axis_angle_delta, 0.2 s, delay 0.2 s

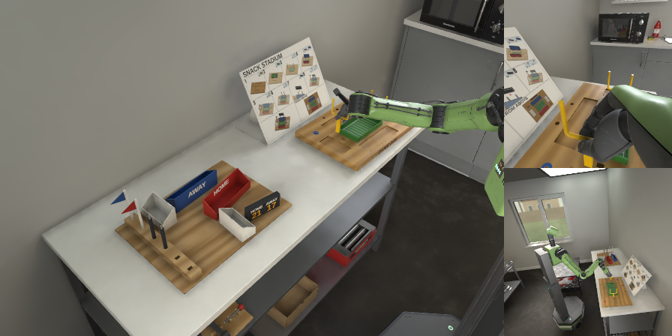R 438 -573 998, 43 -35 -83, -59 -80 3, 3, tips 15 37 124, 21 55 126, 4 56 125, -13 50 122. Base. Camera 646 812 1917, 6 -76 -65, -100 -8 0

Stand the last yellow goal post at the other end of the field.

position: -2.7 -0.3 -2.6; rotation: -0.25 -0.06 -0.97 3.5; gripper: 0.0; thumb: 0.1 1.3 -0.4; index: 0.0 -0.9 -0.3; middle: 0.0 -0.4 -0.2; ring: 0.0 0.1 0.0
base: 0.0 0.0 0.0
